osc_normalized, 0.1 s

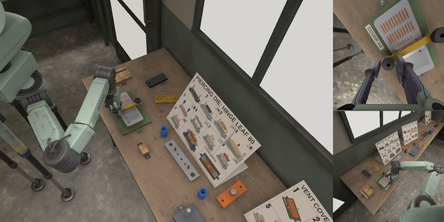R 515 120 895, 0 0 -100, 97 23 0, 38. Base. Camera 906 -502 1892, -12 56 -82, 97 24 3

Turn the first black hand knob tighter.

[0.000, 0.000, 0.000, 0.000, 0.000, 0.000, 0.65, 0.000, 0.000, 0.000]
